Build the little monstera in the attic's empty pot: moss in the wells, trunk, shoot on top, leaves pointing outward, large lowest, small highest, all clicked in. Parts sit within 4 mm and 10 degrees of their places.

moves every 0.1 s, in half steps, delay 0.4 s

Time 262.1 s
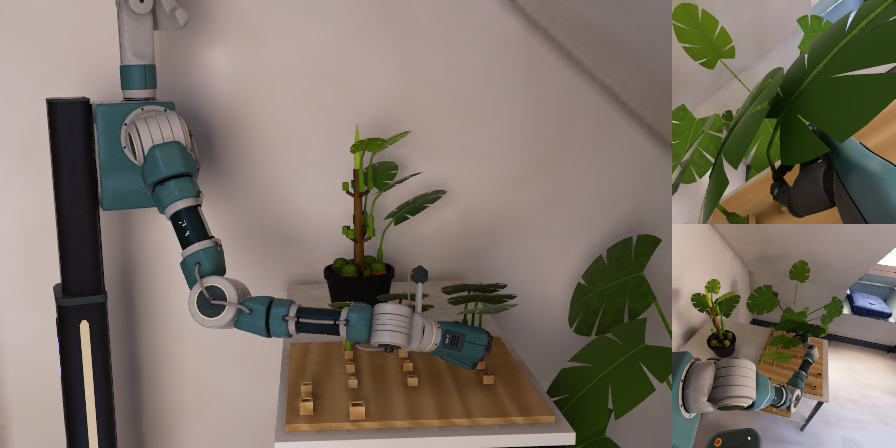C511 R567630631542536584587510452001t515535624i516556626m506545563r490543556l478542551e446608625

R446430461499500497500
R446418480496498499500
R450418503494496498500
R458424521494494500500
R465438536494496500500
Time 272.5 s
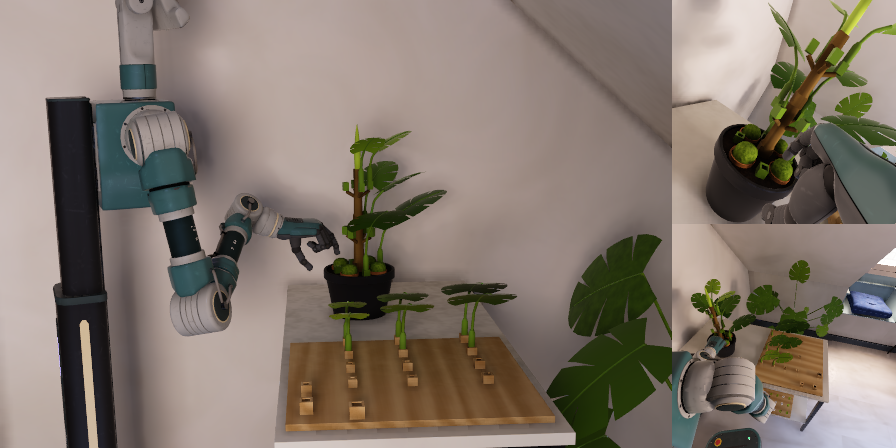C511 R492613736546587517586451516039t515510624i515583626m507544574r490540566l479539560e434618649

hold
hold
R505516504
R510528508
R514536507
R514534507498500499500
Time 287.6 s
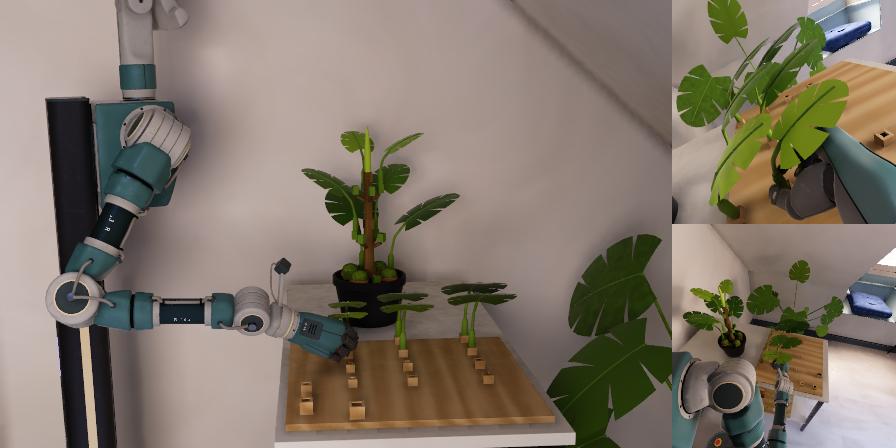C511 R504636654544551574585504447005t515532624i516559626m506544574r490540566l479539560e380605623

Rt501517494i503483493
R500496500503500499500m500500497r500500497l501501497
R500490500506500500500t502517494i503483493m500500497r500500497l501500497
R499488497508500501500m500500497l500500498
R499492497510500502500m500500497r500500497l500500498
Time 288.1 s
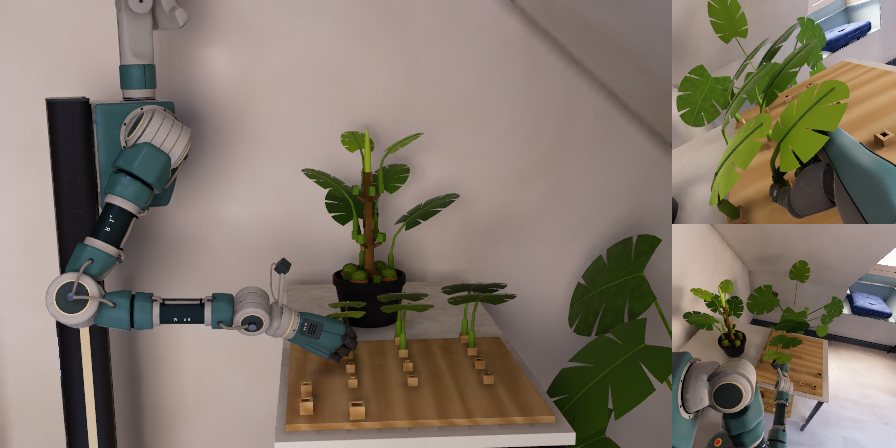C511 R504636654544551574585504447002t515534624i516557625m506544572r490540564l479539558e380605623

R501496498
R500500500503500499500t502516495m500500497r500501497l500501498
hold
hold
Rm500500497r500501499l500501498
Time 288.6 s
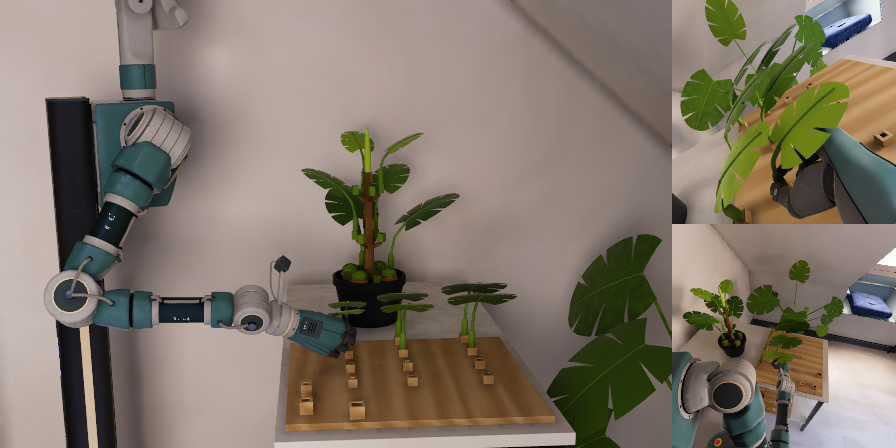C511 R504634654543546577585508448000t515535624i516556625m506544568r490540560l479539554e380604620

hold
R501500503
R501500504m500501499r499501499l500501500
hold
R501502503
hold
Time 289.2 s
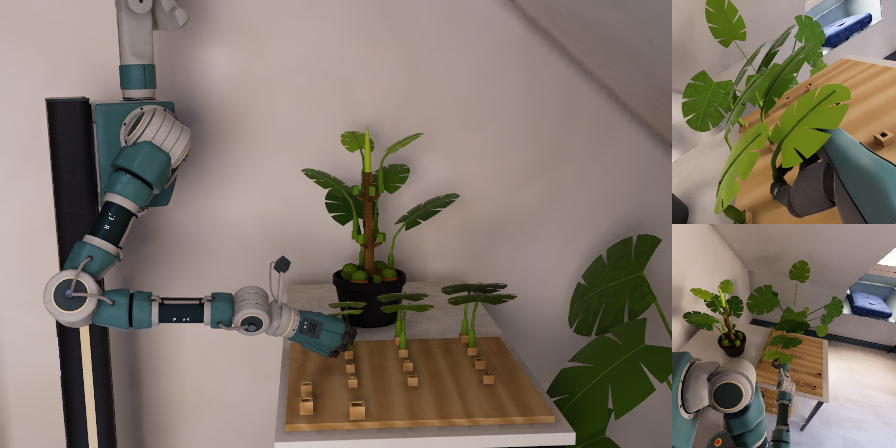C511 R504634654544546577585507448000t515535624i516556625m506544563r490541557l478541551e381603620

hold
R498498499504500499500
R499492497508500501500
R500490489
R500488483e503484469
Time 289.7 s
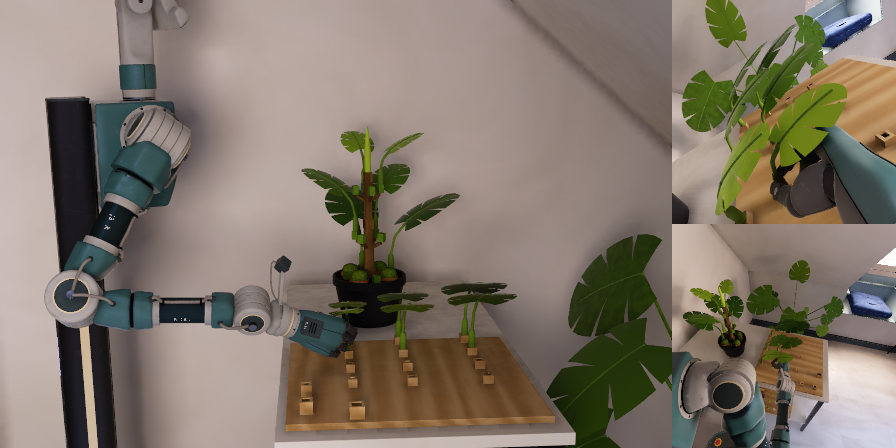C511 R505634654544546577585507448000t515536624i516556625m507545563r490542556l478542551e381604620

R499492474e504478461
R501492468e505472457
R502480458498498499500e508464450
R504464455496496499500
R509442457496492501500
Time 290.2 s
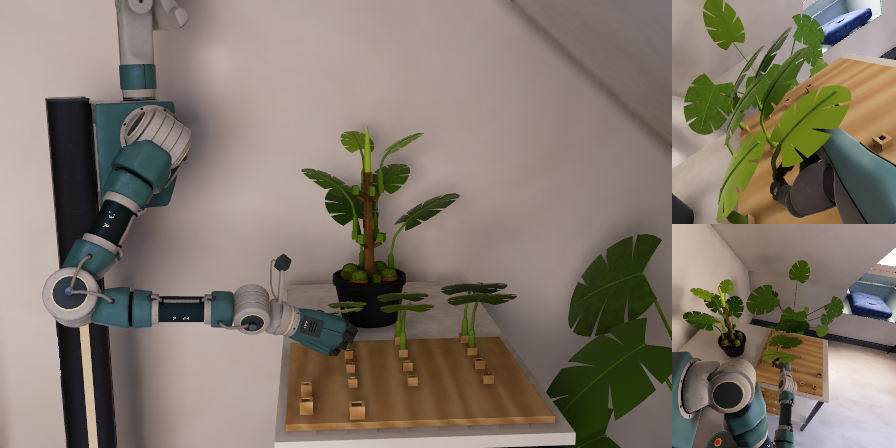C511 R505631652544543579585509448000t515536624i516556625m507545563r490542556l478542551e381601615

R517424466494488500500
R524418486494488500500
R530422507493488502500
R535424528491488501500
R537426543491486501500
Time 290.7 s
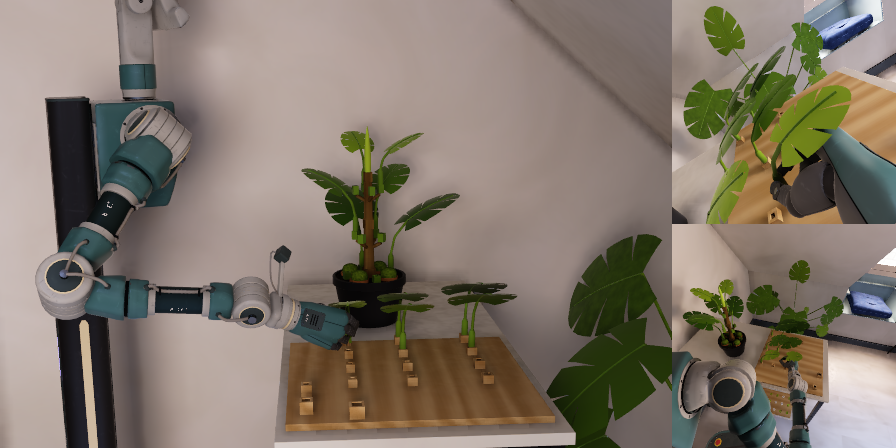C511 R506623641541544580586508450000t515536624i516556625m507545563r490542556l478542551e383592602

R535428562492486499500
R535430574494486500500
R532434582494488500500
R530438586494490500500
R529442589494490500500
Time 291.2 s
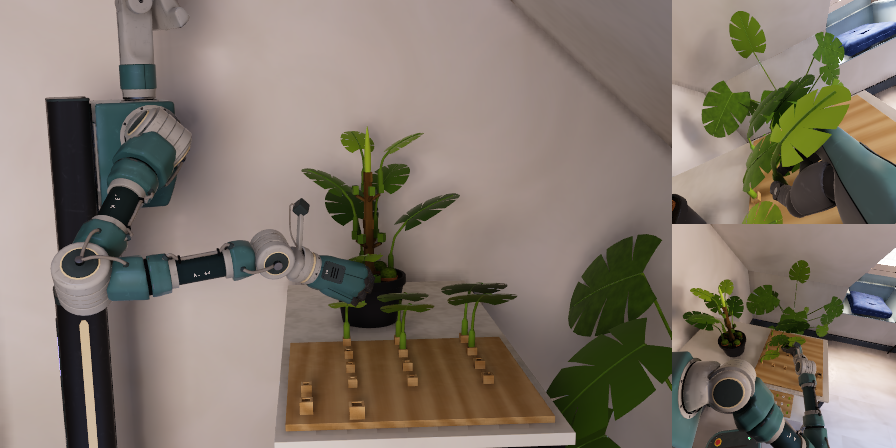C511 R513603644532550581592506460000t515536624i516556625m507545563r490542556l478542551e396587593

R526442591494490498500e612482496
R524444592494490498500e614476503
R519446592496492499500
R516446595496494499500
R511446598496494499500
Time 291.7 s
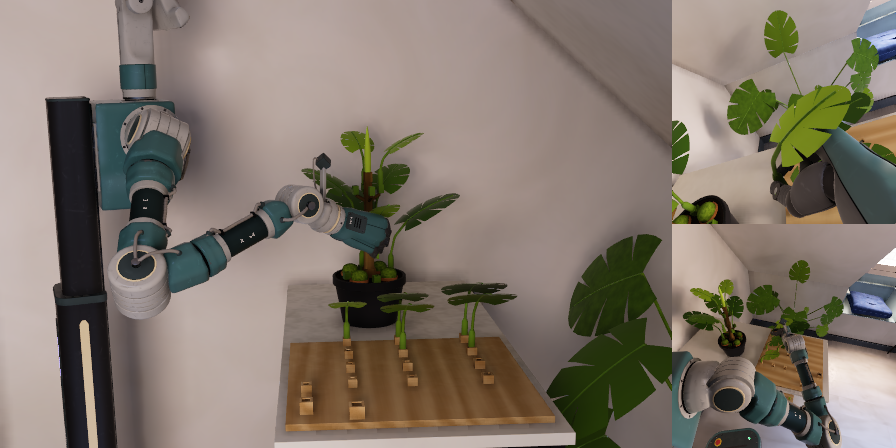C511 R521586664523555580595504470000t515536624i516556625m507545563r490542556l478542551e421588591

R505446598
R498448597499500497500
R490450597501504496500
R483454594503506497500
R476462583503506497500
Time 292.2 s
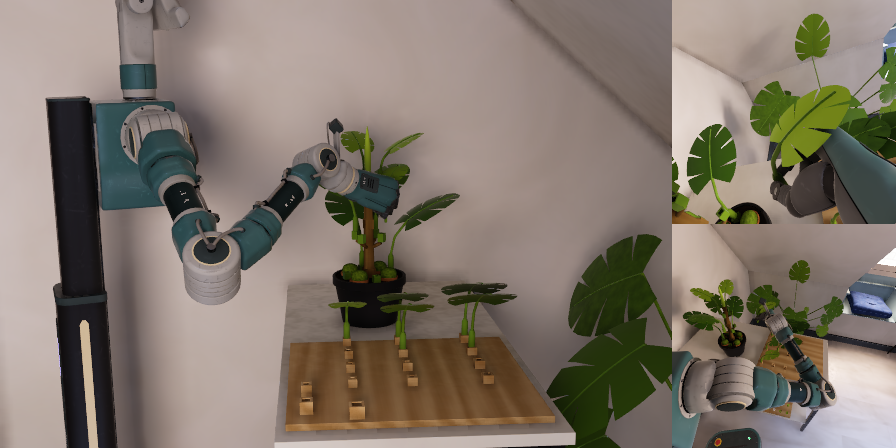C511 R527571689518558579597502476000t515536624i516556625m507545563r490542556l478542551e450584597

R475470568503508497500
R476478553503508497500
R481484540503506497500
R487492523
hold
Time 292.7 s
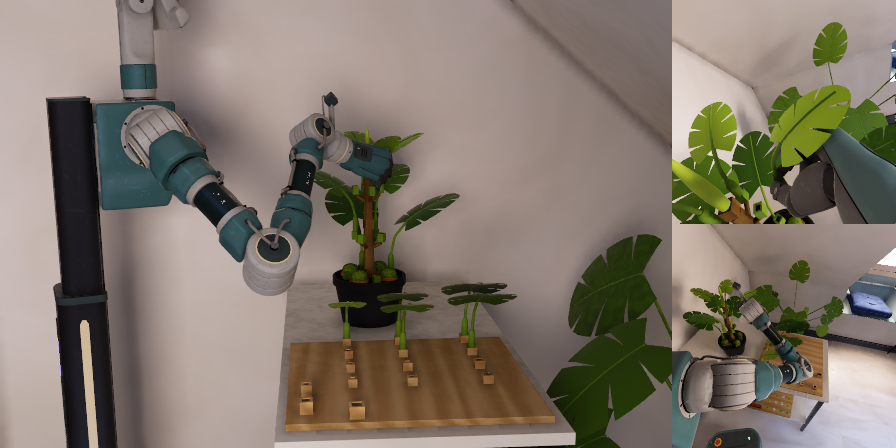C511 R524559712522557579596500473000t515536624i516556625m507545563r490542556l478542551e471588621

hold
R497502501
hold
hold
hold
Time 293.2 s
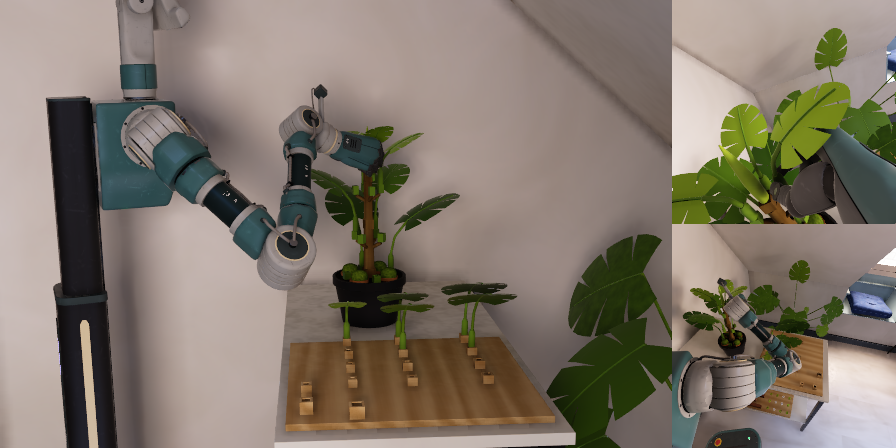C511 R521555721526555580595499469001t515535624i516557625m507545563r490542556l478542551e476589632

R495502502
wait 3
R496506499500504506500
R494510498500508513500
R494510500500506511500
hold
R496504501
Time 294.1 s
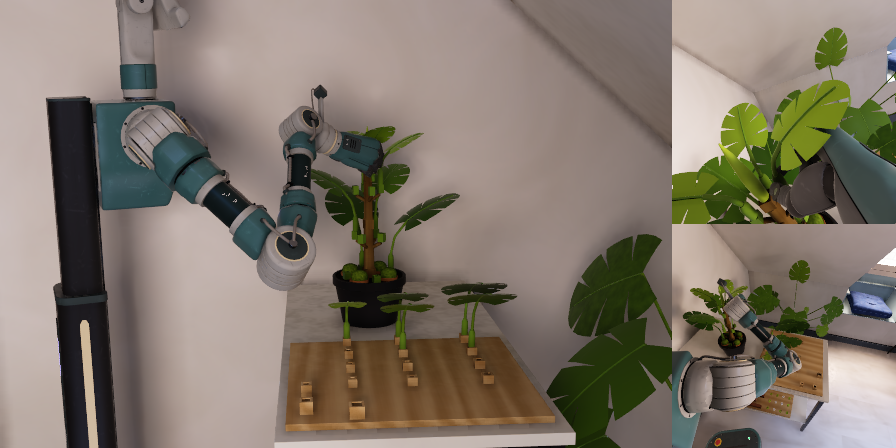C511 R521556721526555579595500469002t515534624i516557625m507545563r490542556l478542551e476589632

hold
hold
hold
R499502504e502496494
R499504504
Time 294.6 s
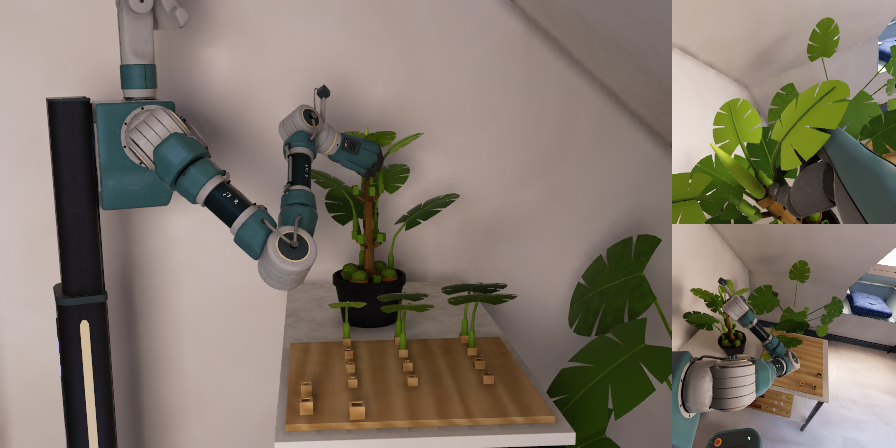C511 R520558720525556579594506466002t515534624i516557625m507545563r490542556l478542551e476589634

R497506503
R497508501
R497508501
R497508501
hold
hold
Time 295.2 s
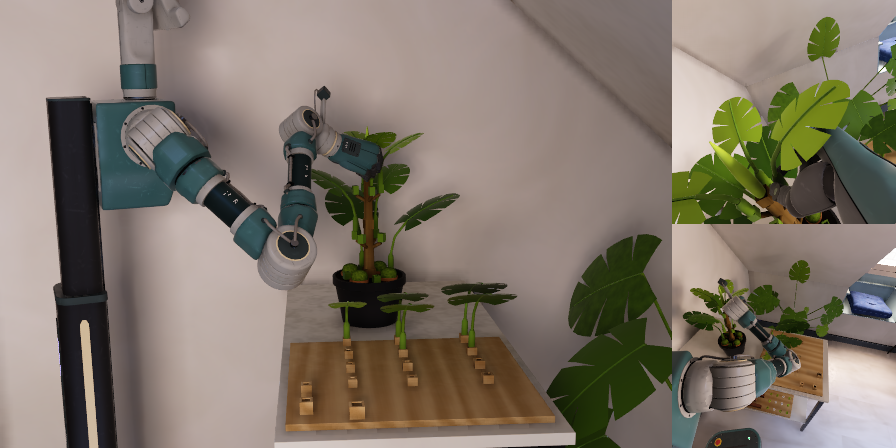C511 R520558721525556579594506466002t515534624i516557625m507545563r490542556l478542551e476589633

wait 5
R496508501
R496514501
R497514501
R497512501
R497510501
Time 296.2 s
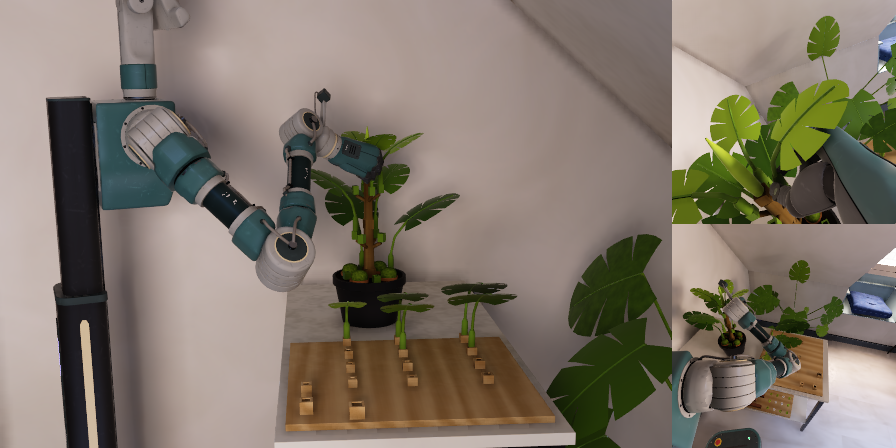C511 R520559721525556579594506466002t515534624i516557625m507545563r490542556l478542551e476590633

hold
R497504503
hold
hold
R497508503t502521492i504479492r500501499
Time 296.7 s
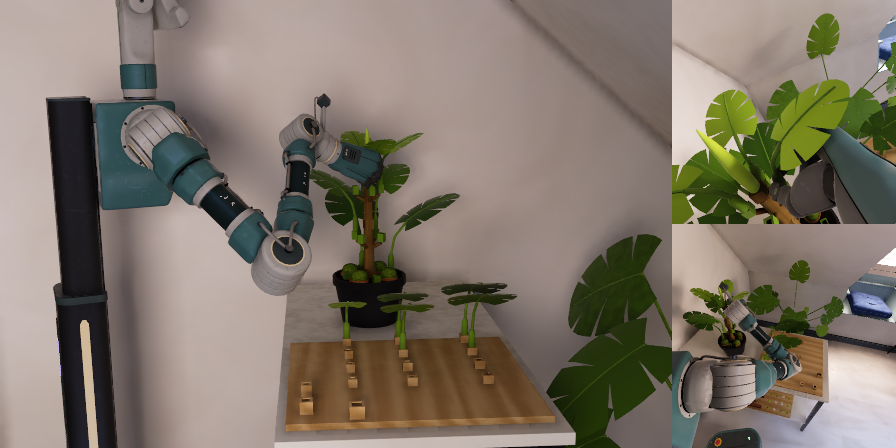C511 R520562721525556579594505466002t516534624i516557625m507545563r490542556l478542551e474591631

R497512503t502522491i504478491
R497516503
R497518503
hold
R497514503
R497508503
R499500504
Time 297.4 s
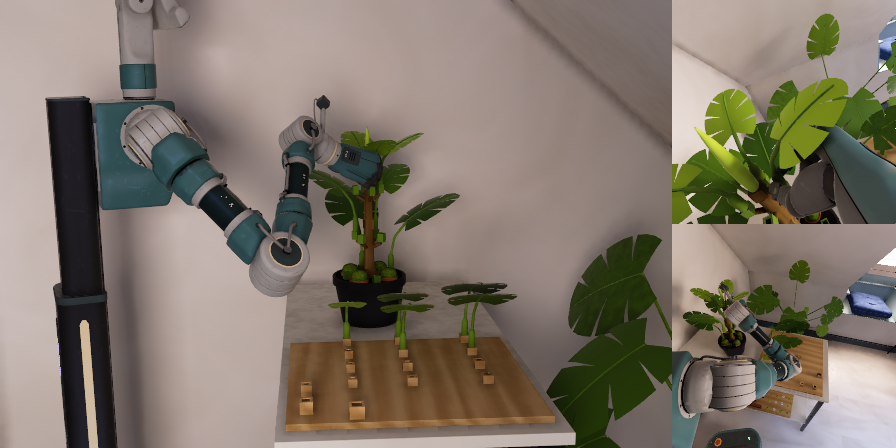C511 R520563720526555579594505466001t517535624i517557626m507545563r490543556l478542551e473592631

R499494504
R497492503
R497492503
hold
R496494501i504477490
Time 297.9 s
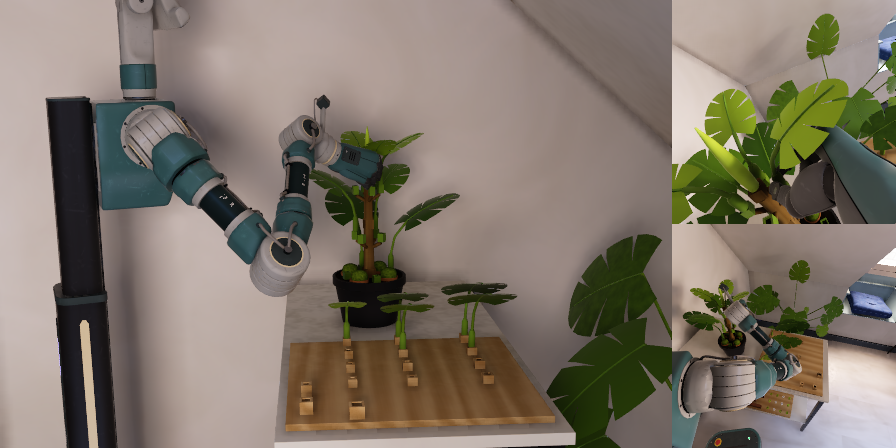C511 R520562721526556579594505466002t516535624i517557626m507545563r490543556l478542551e473592631

hold
Rt503516494i503482493
R496498501t501506498i501494498
R496500499t500499500i500501500
Rt500499500i500501500
R495502496t500498500i500501500
R487502483t501498500i500502500
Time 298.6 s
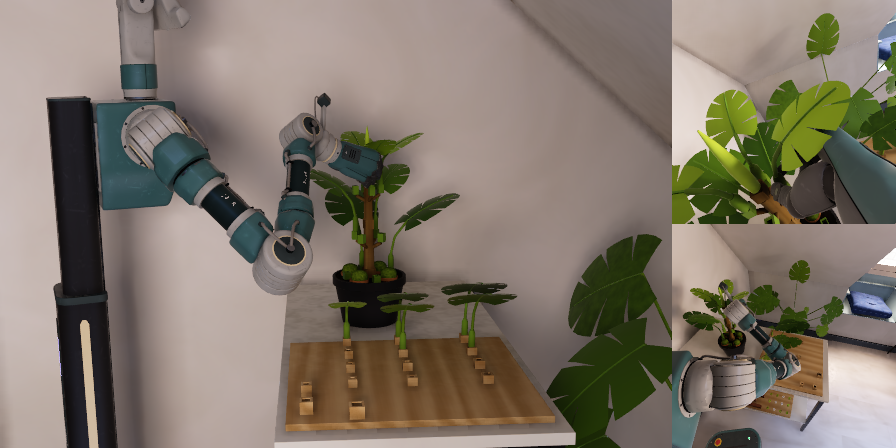C511 R520562721525556579594506466002t514535624i516557626m507545563r490543556l478542551e474591632

R479502465t501495500i500506499m500500502r500499501l500499501
R474502454t501492500i500510499m500501504r500499502l500500503
R478506449500498500500t500495500i499507499m500499505r500498506l500499504e472492437
R499516444497488501500m500498508r500499504l501497504
R523528436495478502500m500498505l501498505
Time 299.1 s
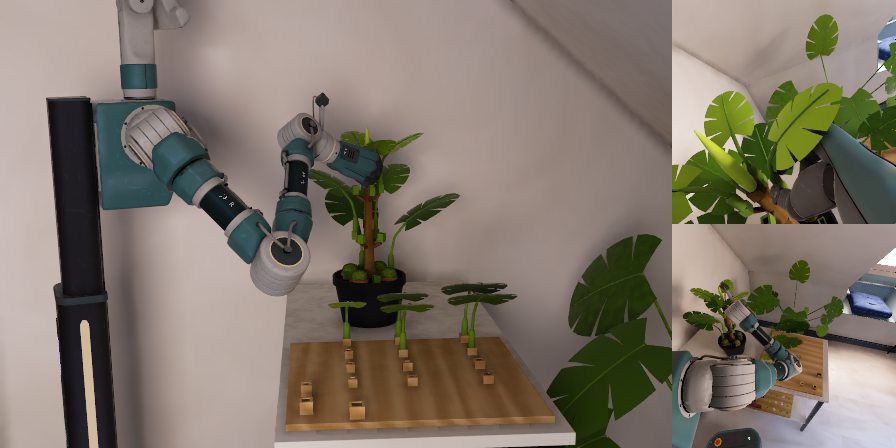C511 R519561718526556579594505466006t514532624i516560626m507545563r490543556l478542551e473591630

R538540425495474502500m500500505r500498503l501499503
R537548418496474501500r500498503
R518554411501484498500r500499503l501500502
R496556407503494497500
R476558408505502498500r500501501l500500501e376502448
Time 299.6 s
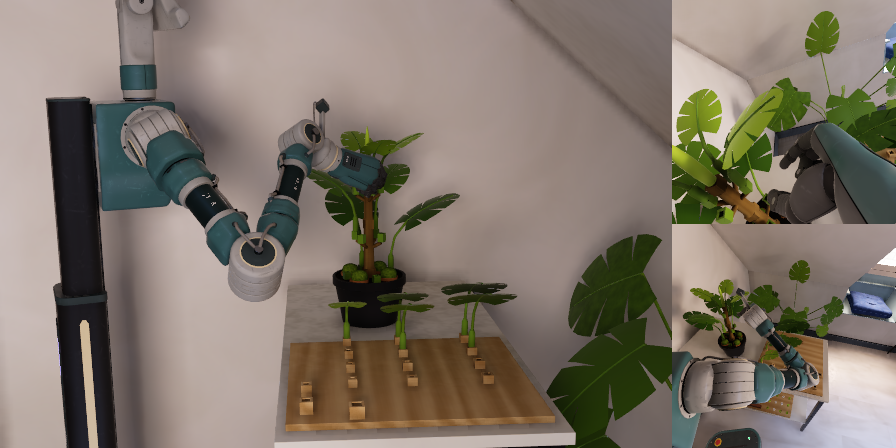C511 R520567701515558580597506478016t515526624i515569625m507543572r490540562l478539558e460586606

R469558410507508498500r500501501
R465560410506510500500r500501501
R465562410504512499500
R465564410505514498500
R464566412507514498500
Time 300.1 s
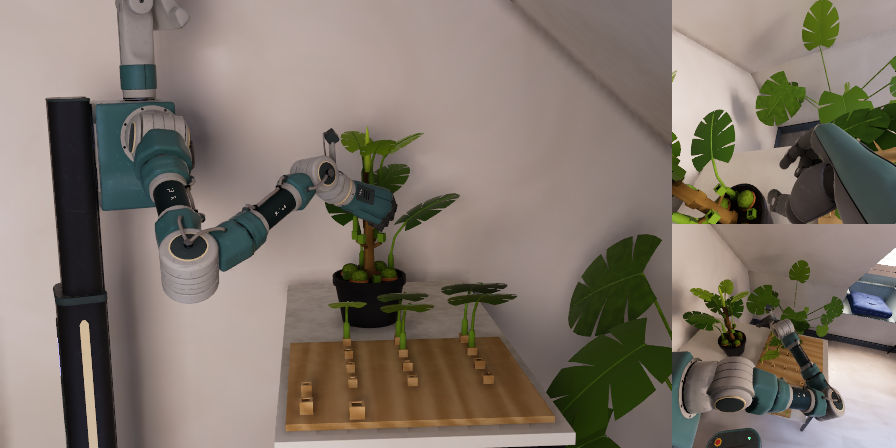C511 R521579679510557582599504484016t515526624i515569625m507544574r490540565l479539559e439582590

R465568415507516498500
R468568420507518498500
R472572430505518498500
R479574441505518498500
R492574459505518498500
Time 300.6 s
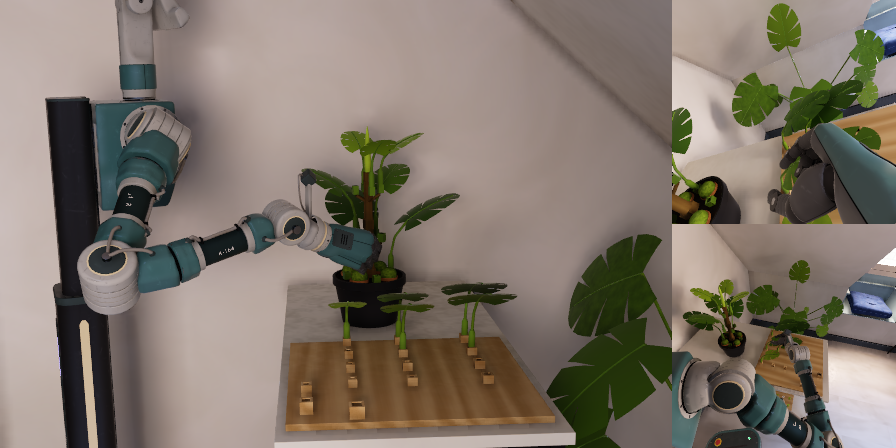C511 R512595655521551583596504473016t515526624i515569625m507544574r490540566l478539560e406586589

R507572475503518499500
R529574496501520498500
R550572514501520498500
R561560531500518500500
R565544539497514501500
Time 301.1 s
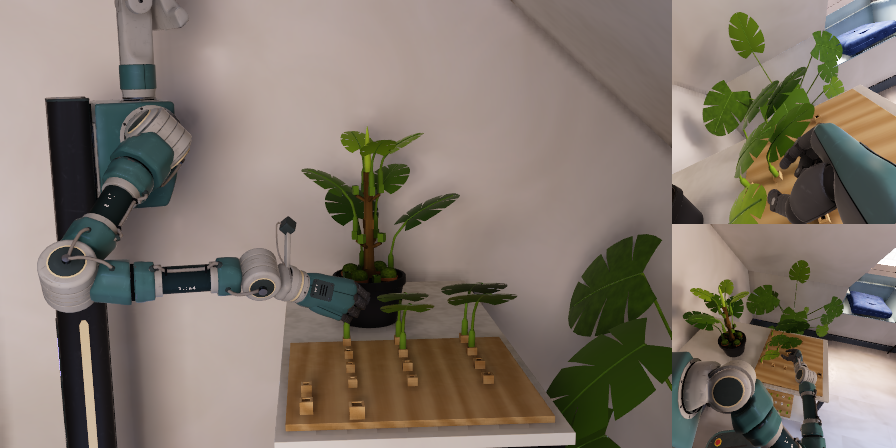C511 R508613639535546581591504458016t515526624i515569625m507544574r490540566l478539560e387587595

R555530537497510501500
R541522528497508501500
R522512515
hold
hold
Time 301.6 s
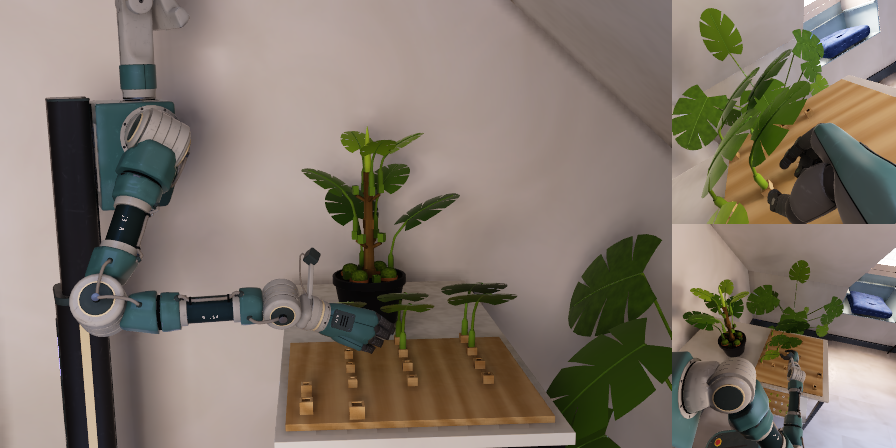C511 R523629645548546575583504445016t515526624i515569625m507544574r490540566l478539560e397607616

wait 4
R500502500
hold
hold
hold
R506508513
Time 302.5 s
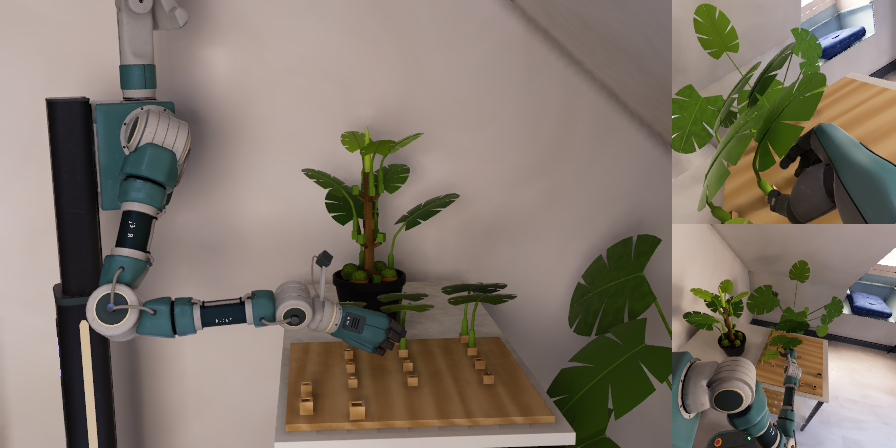C511 R526630647549547573582504443016t515526624i515569625m507544574r490540566l478539560e399610620

R514516526
R519522535
R520522533
R517522530500498500500
R514518524
R508512514
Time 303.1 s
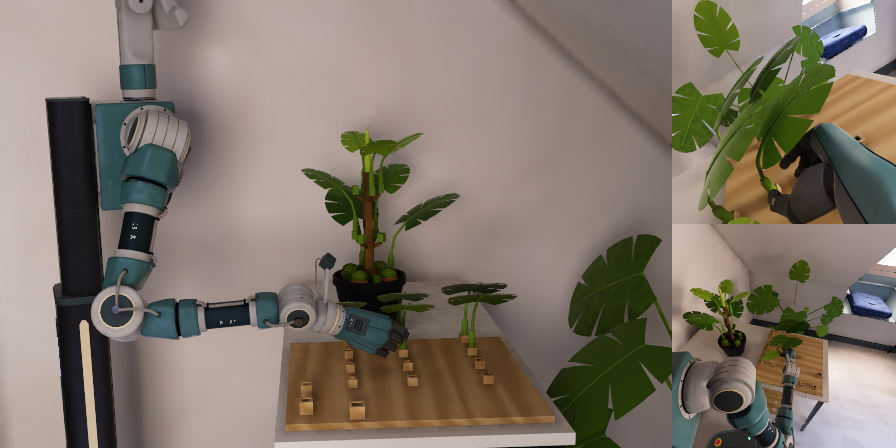C511 R528632650549547574582504443016t515526624i515569625m507544574r490540566l478539560e401611622

R502504507
hold
Rt500502500i500498500
Rt500504500i500496500
hold
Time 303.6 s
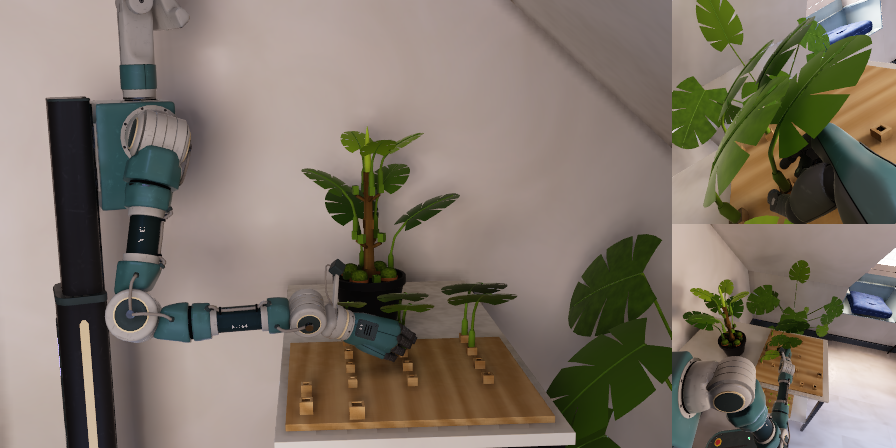C511 R532636655548547574583504444016t515526624i515569625m507544574r490540566l478539560e405614627

Rt500503500i500496500
Rt500503500i500496500
Ri500496500
Rt500503500i500496500
Rt500503500i500496500
Rt500503500i500496500
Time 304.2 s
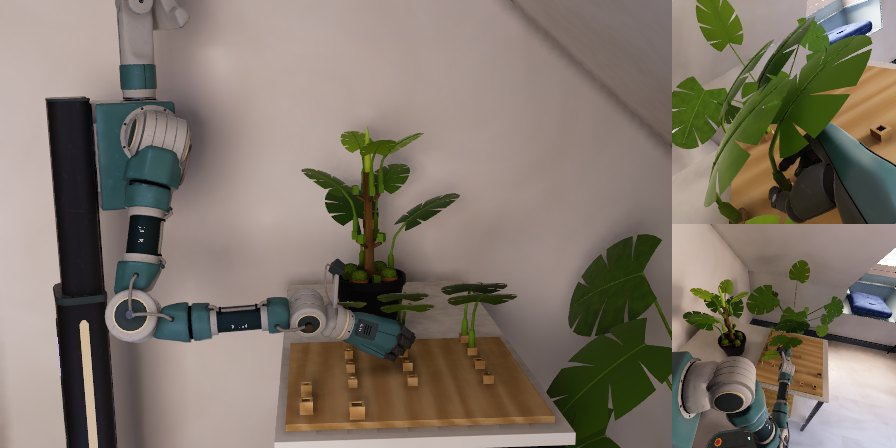C511 R532636655548547574583504444009t515530624i515564625m507544574r490540566l478539560e405614627

Rt500503500i500495500
Rt500502499i500497499
Rt501508498i502491497m500499499r500500498l501500498
Rt502515495i503486494m500500497r500500497
Rt502516495i503485494r500500497l501500497
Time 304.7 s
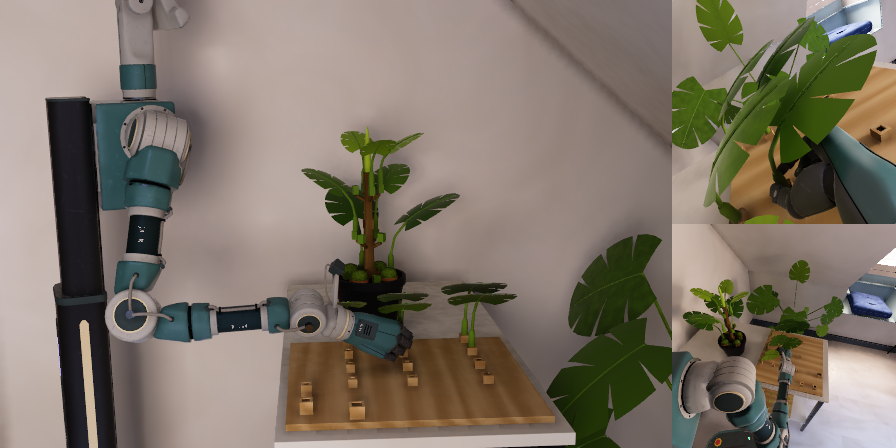C511 R532636655548547574583504444004t515533624i516560626m507544574r490540566l478539560e405614627

Rt502517494i502484494m500500497r500500497
R500494500504500501500m500500497r500500497l501500497
R499488497508500501500m500500497r500500497
R499488497508500501500m500500497r500500497l500500498
R499492497508500501500t502515495m500500497r500501497l500500498
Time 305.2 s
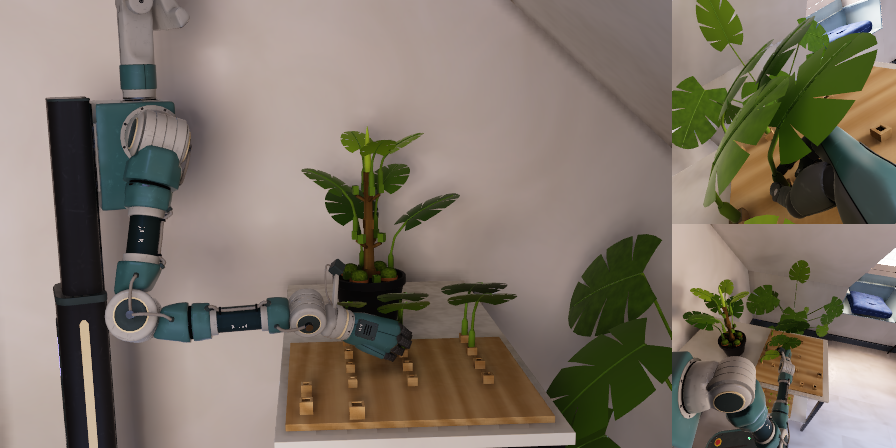C511 R532636655548547574583504444001t515535624i517557625m507544571r490540563l479539557e405614627

R500496500506500500500
Rm500500497r500501498l500501498
hold
hold
Rm500501498r499501499l500501499
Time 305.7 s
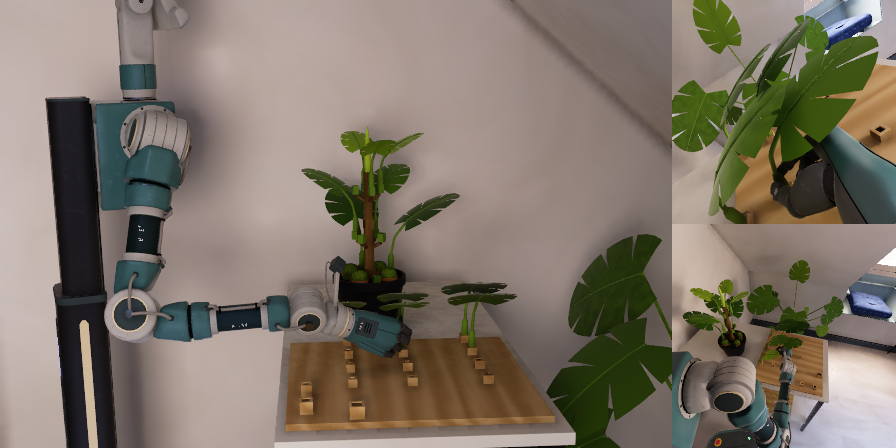C511 R532634655548543576582508444000t515535624i516557625m507544567r490540559l479539554e406614626

R497500501
R498496499504500499500
R499492497506500500500r500502499l500501500
R500490489504500499500
R499488480
R498490471
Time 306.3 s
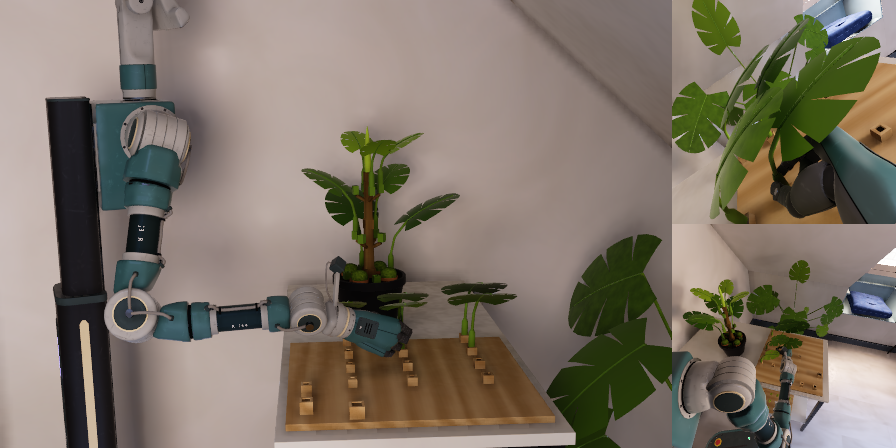C511 R532634655548542577582509444001t515535624i516557625m507545563r490542556l478541551e406614625

R495490466
R484484458501496498500
R469472450499492496500
R451454452497488497500
R440436465497484497500
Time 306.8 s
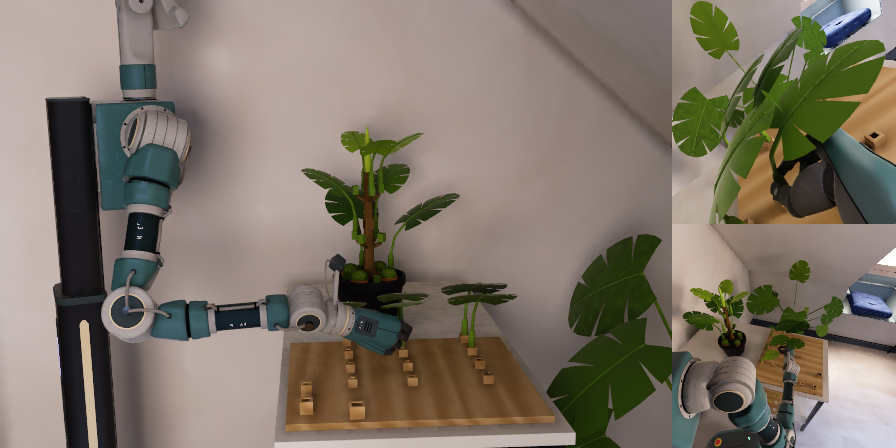C511 R532631651548539578583510444000t515536624i516556625m507545563r490543556l478542551e406611620

R442422489496478499500
R453418513496476499500
R469426533494474498500
R483438547494476498500
R496446563494474498500
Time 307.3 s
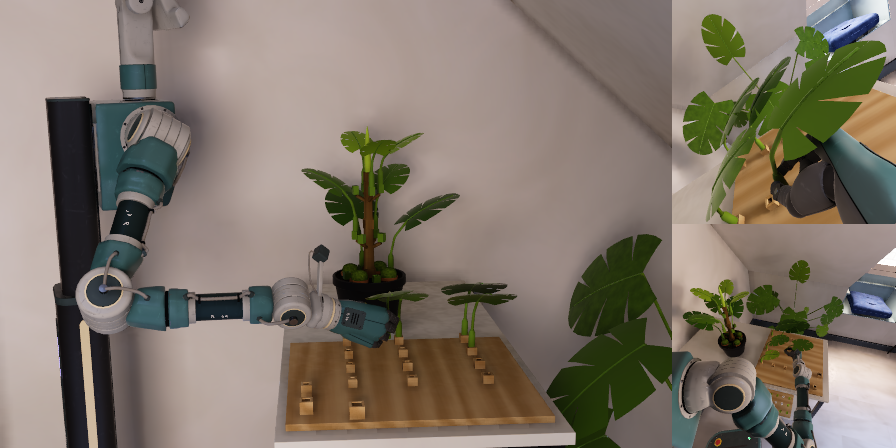C511 R523621639543540581587507451000t515536624i516556625m507545563r490543556l478542551e398598602

R502450575494474498500
R509454591494472498500
R515460599494470498500
R519466605494470498500
R520472608494470498500
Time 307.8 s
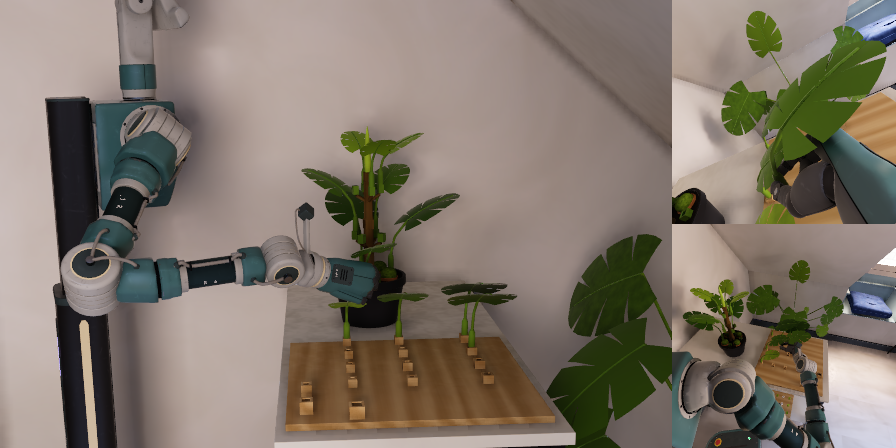C511 R515601650522544587596504473000t515536624i516556625m507545563r490543556l478542551e403586590

R522474608494470498500
R522476608495470496500
R522478610495472496500
R521480612495472496500
R521480612495472496500
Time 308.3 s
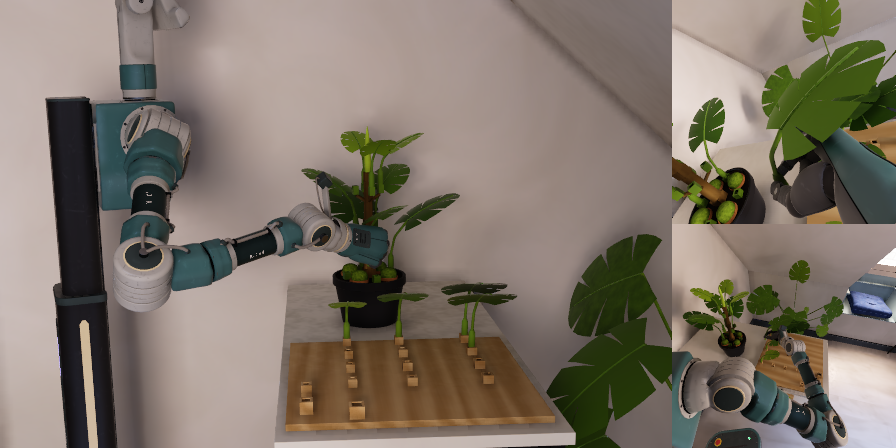C511 R518593674502547588600502497000t515536624i516556625m507545563r490543556l478542551e423584588

R522480610498474495500
R518482602498476495500
R514486590497478497500
R510488572497482497500
R505492555499488497500
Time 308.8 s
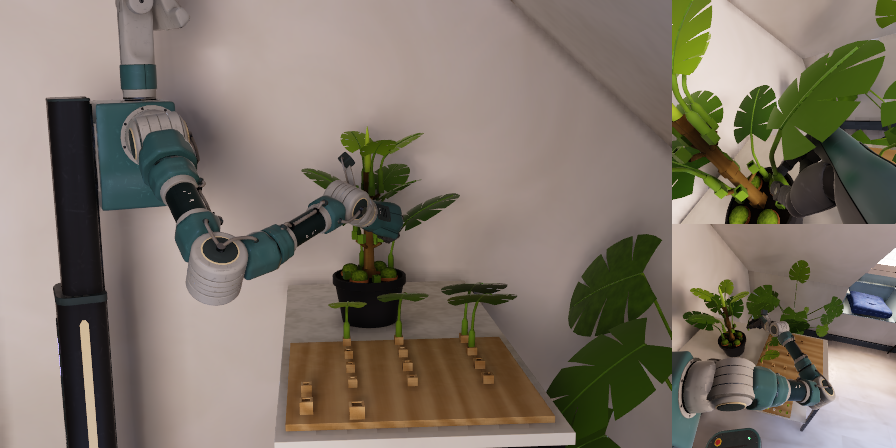C511 R523586704479552583597499525000t515536624i516556625m507545563r490543556l478542551e456587603

R502496530
hold
hold
hold
R501508503497500503500
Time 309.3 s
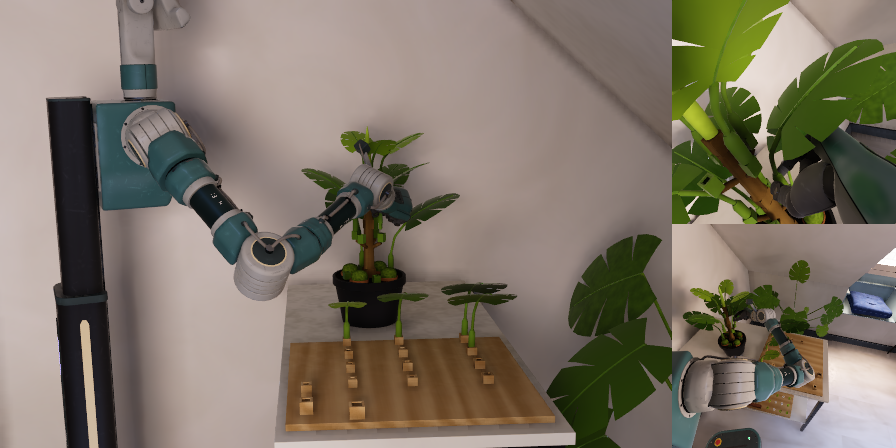C511 R526583724467554577591497540000t515535624i516557625m507545563r490543556l478542551e468589618

R504512501495500509500
R504512501
R499508502499502504500
hold
hold
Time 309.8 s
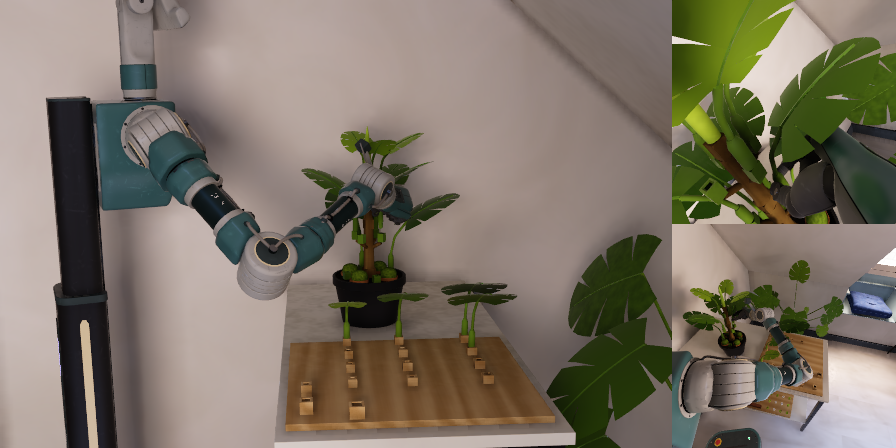C511 R526584724467555577592498540001t515535624i516557625m507545563r490543556l478542551e468589619

Rt503516494
hold
hold
R497502501500498500500
R499504502500496500500
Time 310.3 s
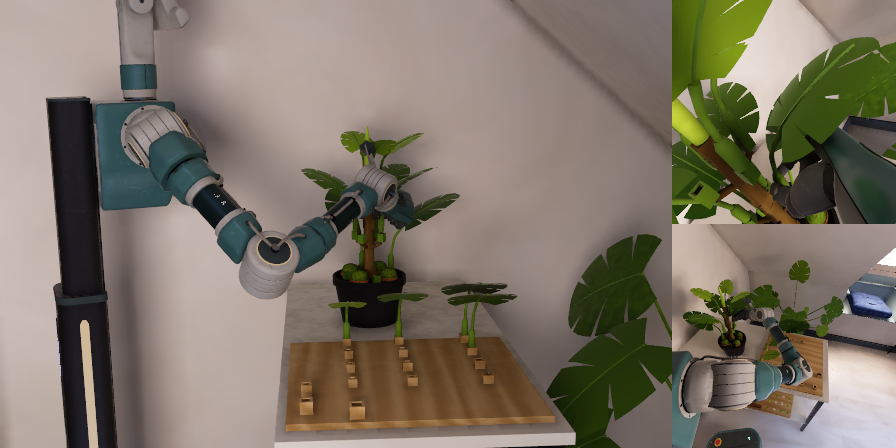C511 R527585724466555577592502539002t515535624i516557625m507545563r490543556l478542551e469589619

R499508504
R497508503
R496508501
R498508499
R497506501
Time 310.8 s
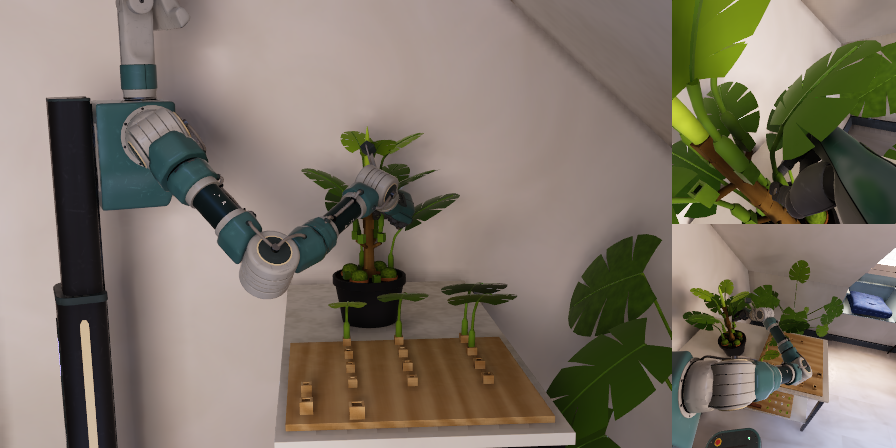C511 R527586724465554576591503541002t516535624i516557625m507545563r490543556l478542551e469589619

hold
hold
hold
hold
R497506501
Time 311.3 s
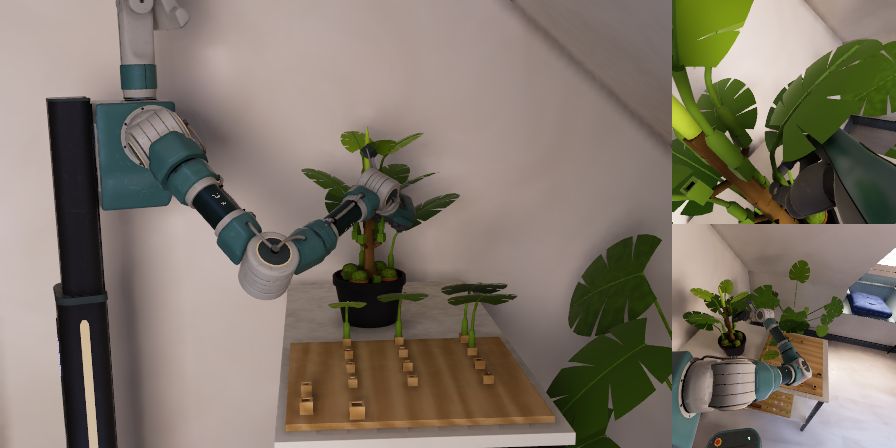C511 R527588724464555576591503541002t516535624i516557625m507545563r490543556l478542551e469590620

R497512501500498500500t501516495
R497514501
R497512501
R497508501
R497506501
hold
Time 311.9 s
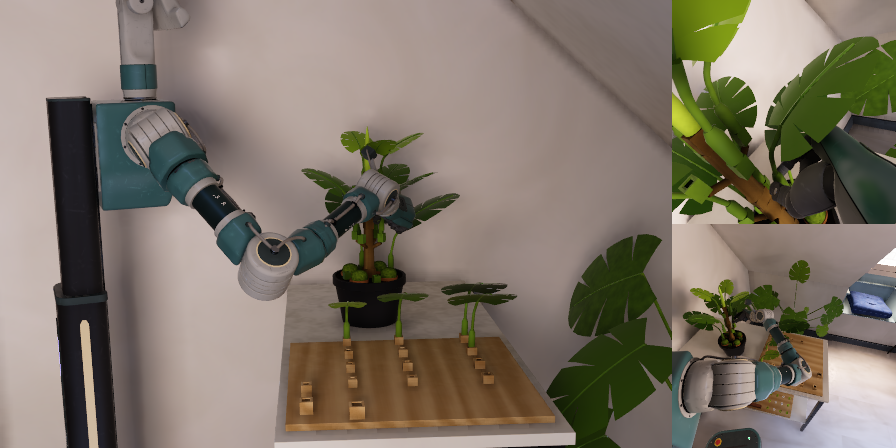C511 R527589724464554576591503541002t516535624i516557625m507545563r490543556l478542551e468590620

R497506501
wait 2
R497510501t502521492i504481492
R497514501t502522491i504480491
R497518503
R497516503t499521491i498479490
hold
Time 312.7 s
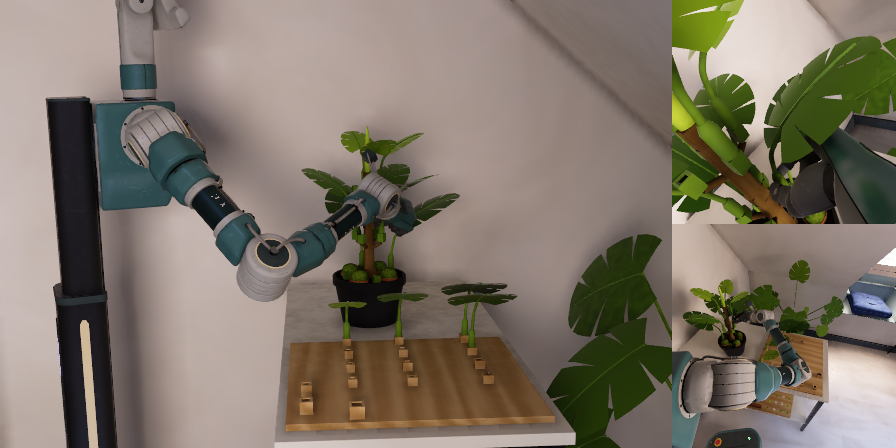C511 R527590724464554576591502542002t516535624i516557625m507545563r490543556l478542551e468590620

hold
R497510501t501521492i504480491
R497504501
R497498501
R497494501
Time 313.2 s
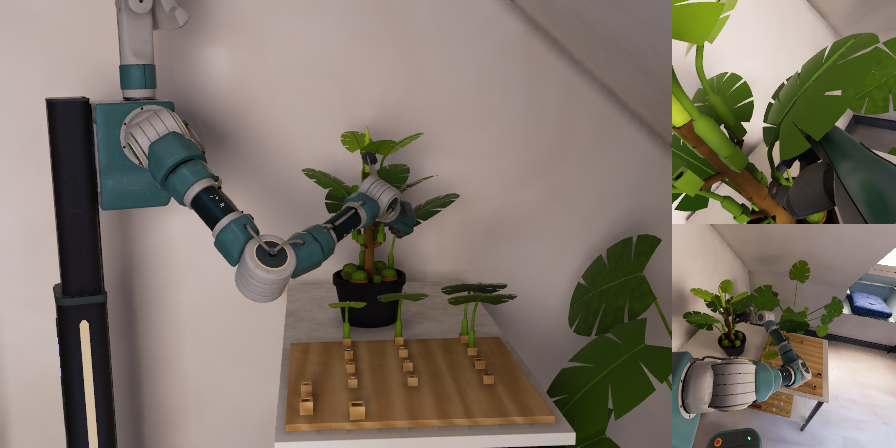C511 R527590724464554576591502542001t517535623i516557625m507545562r490543556l478542551e468591620

R497492501
R497494501
hold
hold
R498498499t502511497i502489496
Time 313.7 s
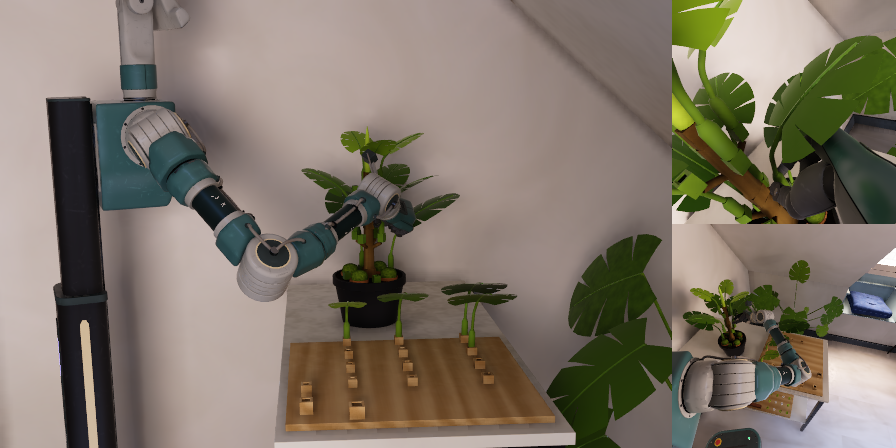C511 R527590724464554576591503542001t515535623i516557625m507545562r490543556l478542551e468590620

R498500499t501500500i500499500
Rt500499500i500501500
R499502496t500499500i500501500
R503502480t500498500i500502500
R509504465t500498500
R511502453t500493500i499508499m500499504r500498504l501498502
R512502449r500499503l500499503
